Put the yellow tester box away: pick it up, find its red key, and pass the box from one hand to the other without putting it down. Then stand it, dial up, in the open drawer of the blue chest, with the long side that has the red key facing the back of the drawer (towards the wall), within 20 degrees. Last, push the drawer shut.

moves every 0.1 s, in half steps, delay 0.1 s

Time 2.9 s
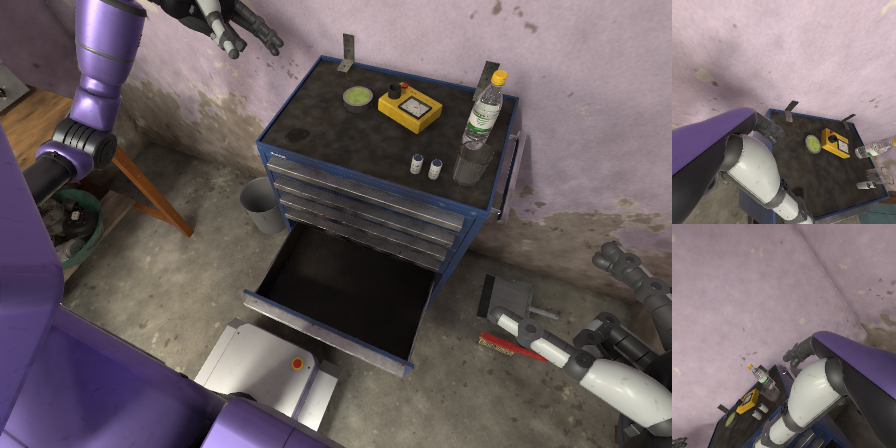C559 R576617289459521589591501542168t526481716i541682718m511683719r483570616l463568605e541717188 L443626467561553442461457419168t526519716i541318718m511317719r483430615l463432605e320652414

L547502489516524518500
L548502486518524518500
L548502484518526518500
L547502482520526517500e573414492
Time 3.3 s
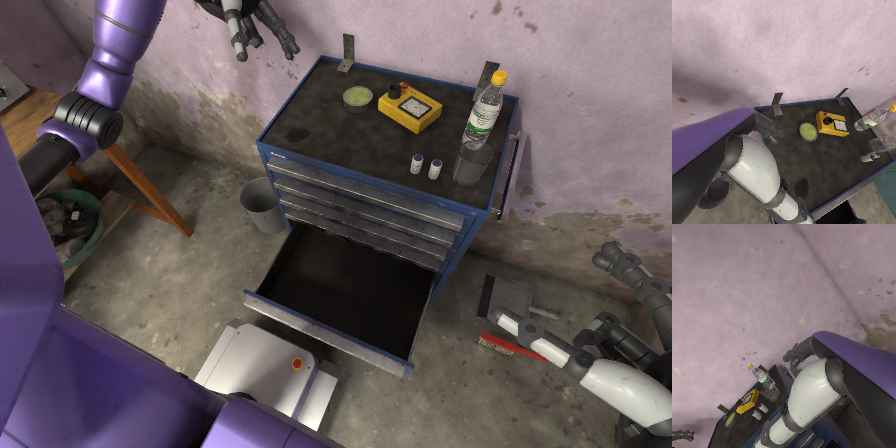C559 R576617289459521589591501542168t526481716i541682718m511683719r483570616l463568605e541717188 L453628465535566434447457427168t526519716i541318718m511317719r483430615l463432605e339631416

L547502482521526515500e559408489
L547502482522524512500e559406487
L546502485522524512500e571416473
L545504483524524512500e584428466
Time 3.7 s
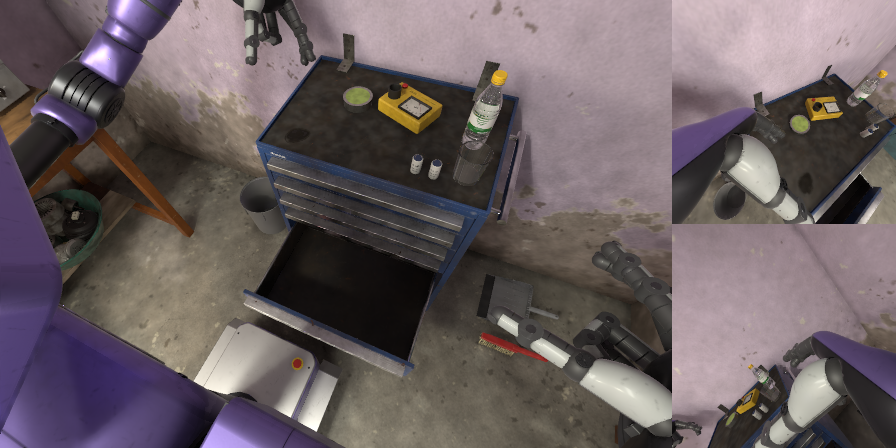C559 R576617289459521589591501542168t526481716i541682718m511683719r483570616l463568605e541717188 L461629462514575435436457436168t526519716i541318718m511317719r483430615l463432605e348615414

L546504479526526509500
L543504477525526507500
L543504475525526507500
L542506473527528507500e582442445
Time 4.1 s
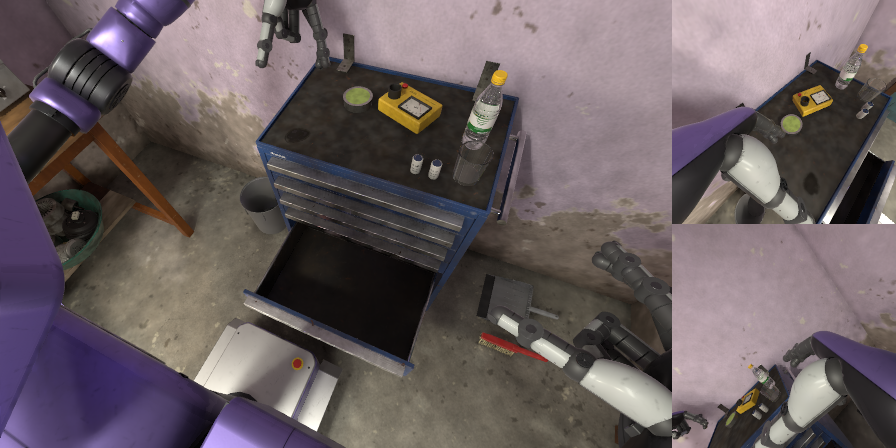C559 R576617289459521588591501542168t526481716i541682718m511683719r483570616l463568605e541717188 L469631459494583445426459446168t526519716i541318718m511317719r483430615l463432605e365601406

L542508471527530507500e580444439
Re501498504 L536506475526528505500e577454441
L535502471525528501500e571462444
Re511502501 L535510475527528501500e558488454
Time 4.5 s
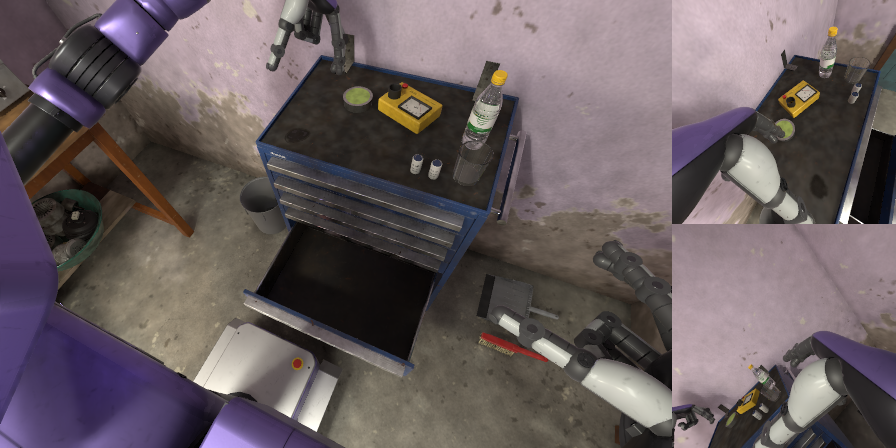C559 R576617289458521588591501542168t526481716i541682718m511683719r483570616l463568605e541717188 L478633456477590462417462459168t526519716i541318718m511317719r483430615l463432605e379589396

L539504476527528499500e548494465
L535502471524530497500e535502471
L535508471524530495500e522506483
L539510476524530495500e512504490
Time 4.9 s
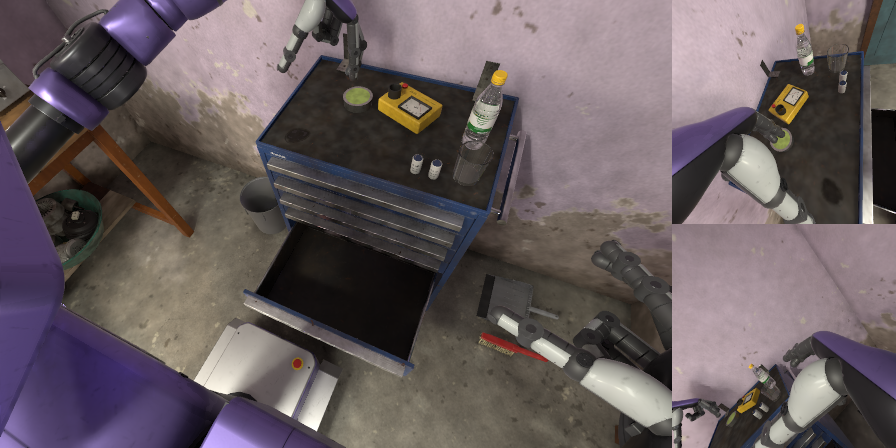C559 R576617289458521588590501543168t526481716i541682718m511683719r483570616l463568605e542717188 L486635454469594484410466473168t526519716i541318718m511317719r483430615l463432605e384587391

Re505498503 L533512478521530494500e510504493
L534504474520530490500e504498499
L533510476520530490500e499508502
L536502479519530488500e498514507
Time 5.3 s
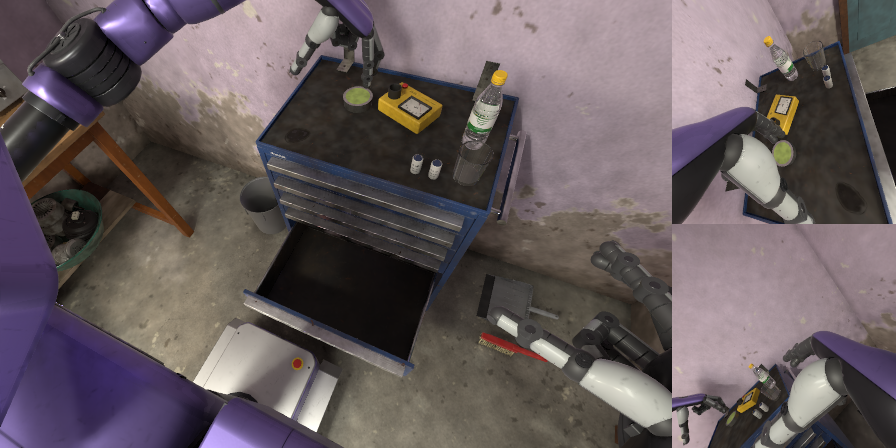C559 R576617289458521588591501543168t526481716i541682718m511683719r483570616l463568605e541717188 L495638451470595508405471490168t526519716i541318718m511317719r483430615l463432605e381586393

L531504479517530487500e501524510
L531506479515530487500e496528509
L532510480515532487500e495530510
L532510480515532485500e491530513
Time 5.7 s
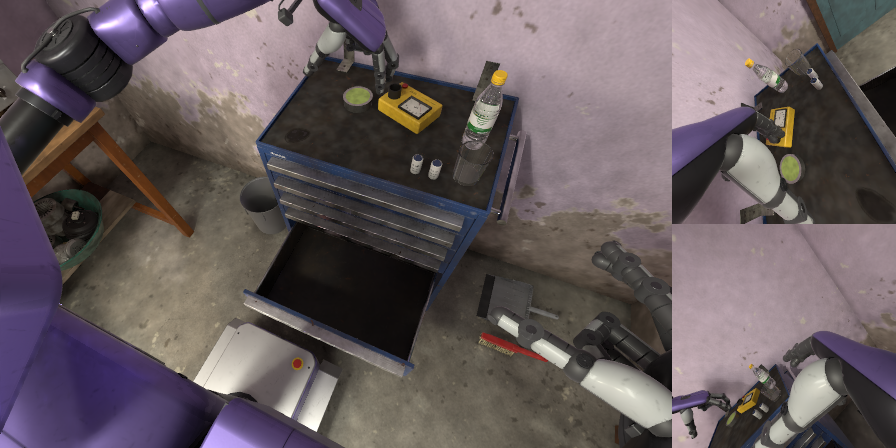C559 R576617289458521588591501542168t526481716i541682718m511683719r483570616l463568605e541717188 L505639448482593531403478511168t526519716i541318718m511317719r483430615l463432605e374587398

L530510481515530485500e491534513
L530508483514530483500e492536515
L530508483512532484500
L529510483512532484500
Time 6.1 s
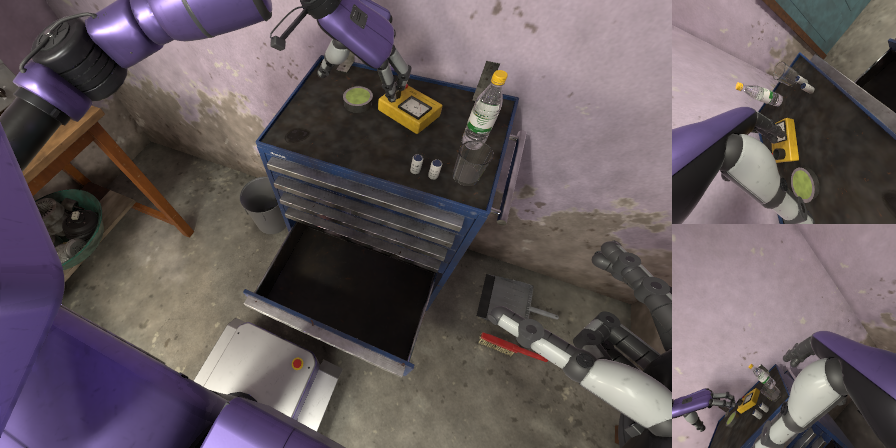C559 R576617289458521588591501542168t526481716i541682718m511683719r483570616l463568605e541717188 L512641446497590544406483529168t526519716i541318718m511317719r483430615l463432605e369589401

L529512483512532482500e490550515
L529510485511532480500e492550517
L528510488509532481500e499560513
L532510487507532481500e504568507
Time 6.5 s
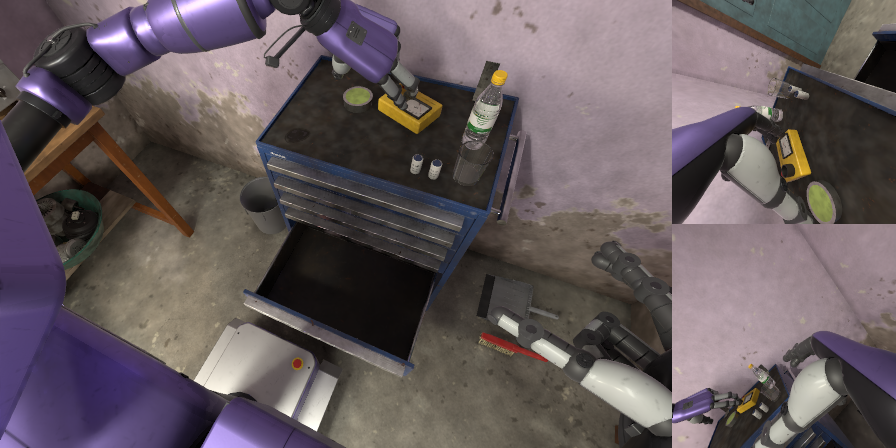C559 R576617289458521588591501542168t526481716i541682718m511683719r483570616l463568605e542717188 L521643443520584551414490550168t526519716i541318718m511317719r483430615l463432605e363595406

L534514488507530481500
L540514486507528479500
L542518486505526482500
L535512490502518487500
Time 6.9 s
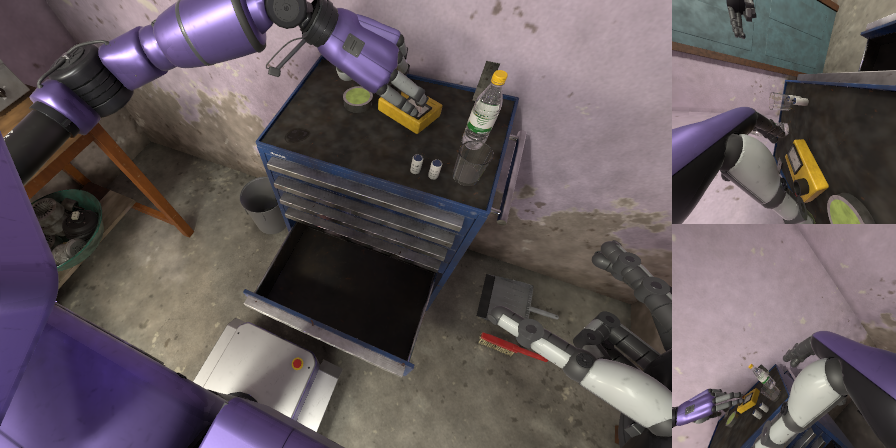C559 R576617289458521588591501542168t526481716i541682718m511683719r483570616l463568605e541717188 L530645440542576549427497568168t526519716i541318718m511317719r483430615l463432605e361607408

L517504495
hold
hold
L497498497
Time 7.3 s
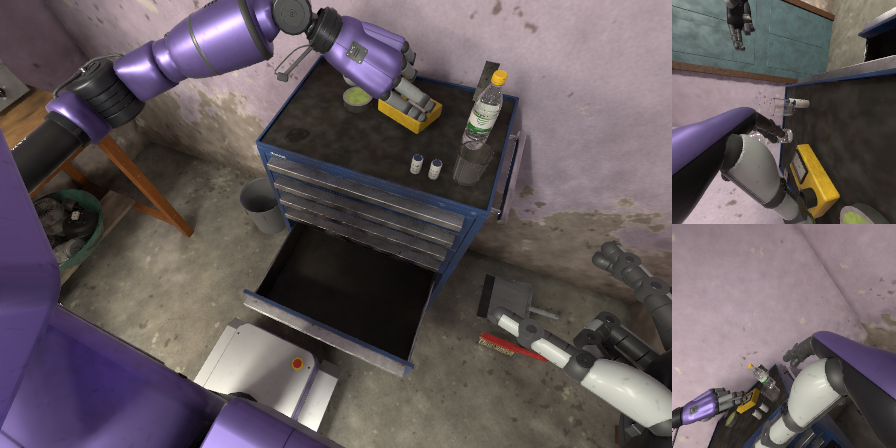C559 R576617289458521588591501542168t526481716i541682718m511683719r483570616l463568605e541717188 L535647439551573546433500574168t526519716i541318718m511317719r483430615l463432605e364612407

hold
hold
L495494497
hold
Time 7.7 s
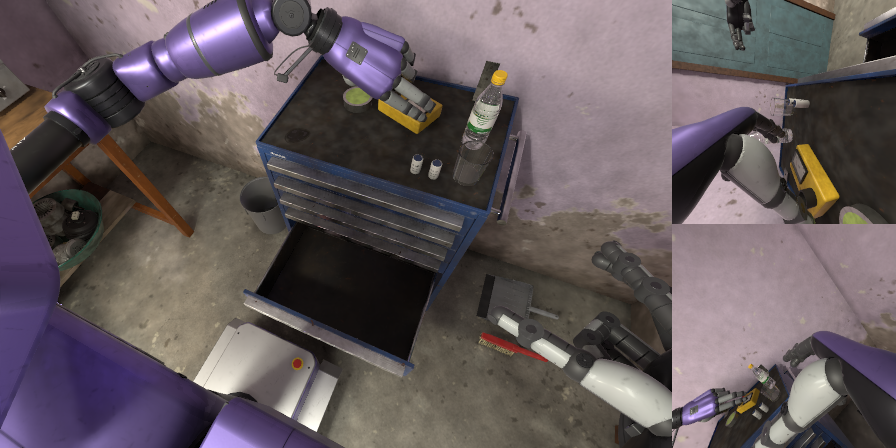C559 R576617289458521588591501542168t526481716i541682718m511683719r483570616l463568605e541717188 L535647438550573546432500574168t526519716i541318718m511317719r483430615l463432605e363612408

L497496497
hold
hold
L511522509
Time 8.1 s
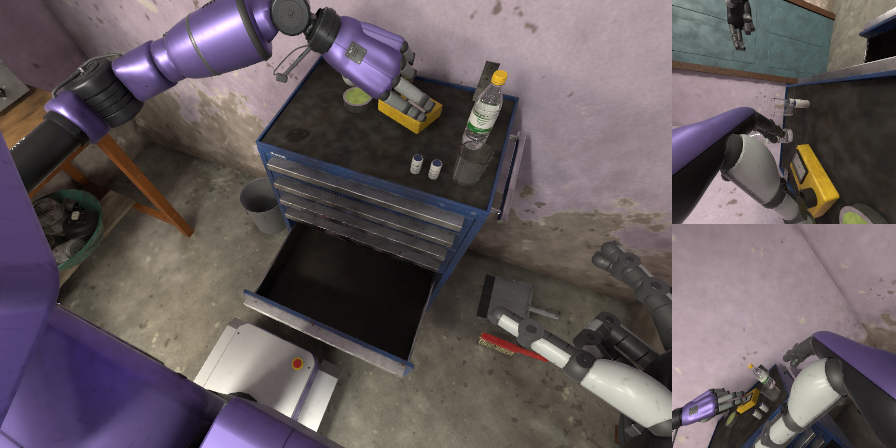C559 R576617289458521588591501542168t526481716i541682718m511683719r483570616l463568605e541717188 L535647438550573546432500574168t526519716i541318718m511317719r483430615l463432605e363612408

L526548524
L533564528
L529560523e558534471
L518546513e543518477
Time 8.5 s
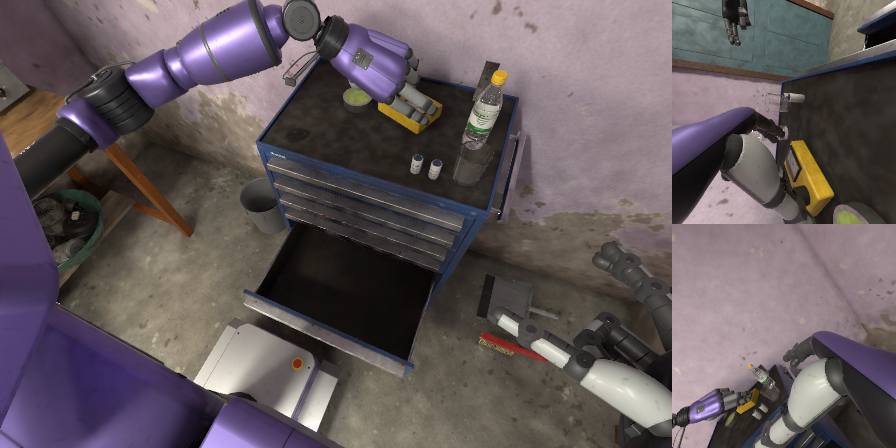C559 R577617289459522588591501542168t526481716i541682718m511683719r483570616l463568605e541717188 L540655443550574545433500574168t526519716i541318718m511317719r483430615l463432605e370617405

L511538509504498499500e534510480
L508530506e532506482
L503526503502500499500e529504483
L500512500
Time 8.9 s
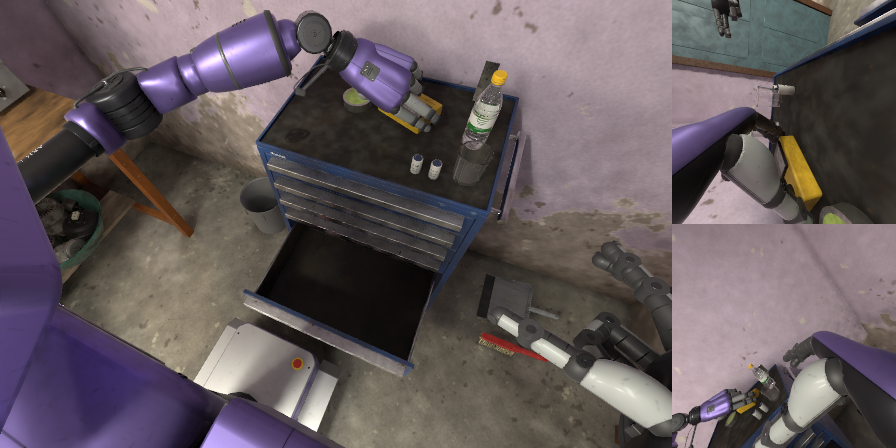C559 R576617289459522588591501542168t526481716i541682718m511683719r483570616l463568605e541717187 L543665446550574546433500574168t526519716i541317718m511317719r483430615l463432605e374617402

Li501500500
L495498497
hold
Li500504501m500504500
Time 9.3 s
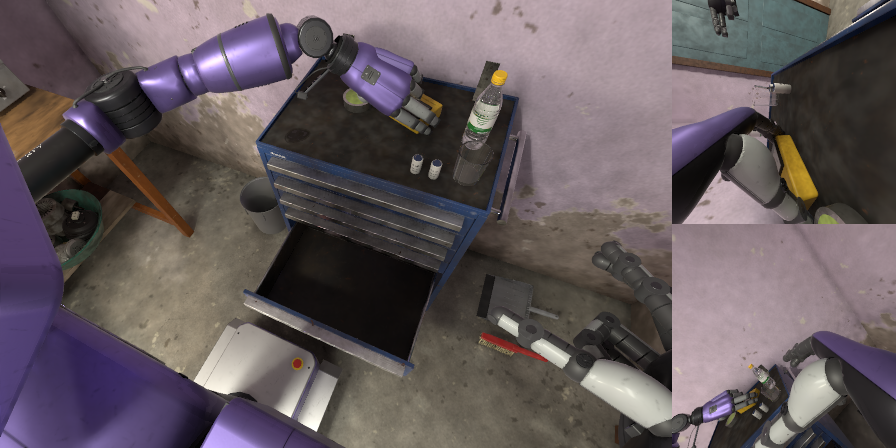C559 R576617289458521588591501542168t526481716i541682718m511683719r483570616l463568605e542717188 L544667446550573546433499574168t526519716i542317718m511317719r483430615l463432605e374616403

Lm500512500
Lm500512500
Lm500512500
Lt500493502i500506502m500502500
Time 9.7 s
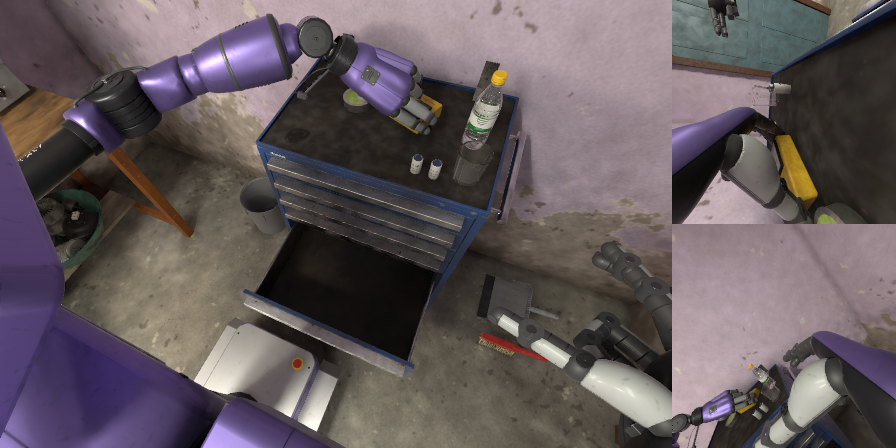C559 R576617289458521588591501542168t526481716i541682718m511683719r483570616l463568605e542717188 L544667446550573546433499574168t526520716i542319719m511327719r483430615l463432605e374617403

Lt501478505i499513503m500508500r500499496l500499496
Lt501463507i499519504m500514500r500500495l501499495
Lt501462506i499520504m500518500r500500495
Lt501461506i499521504m500523500r500500495l501499496
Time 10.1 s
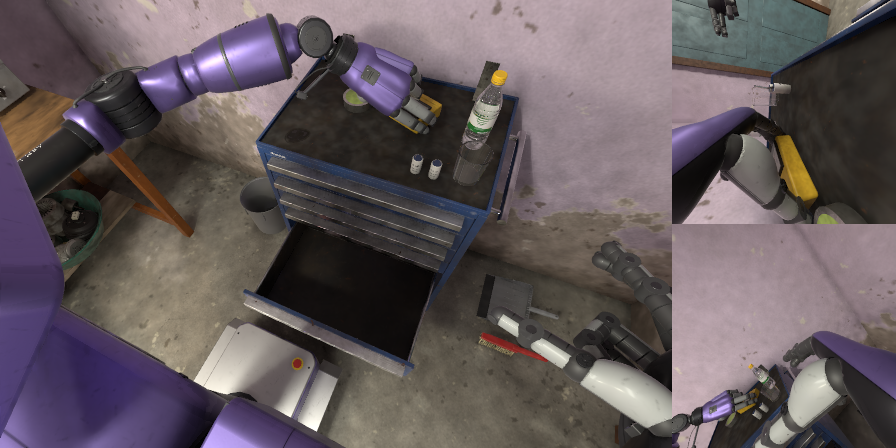C559 R576617289458521588591501542168t526481716i541682718m511683719r483570616l463568605e542717188 L544667447550573546433499574162t526514717i542324720m511328719r483429612l463431601e374616403

Lt501461506i499522503r500499495l501499496
Lr500499495l501499496
Lr500499495l501499496
Li499518503r500499495l500499496
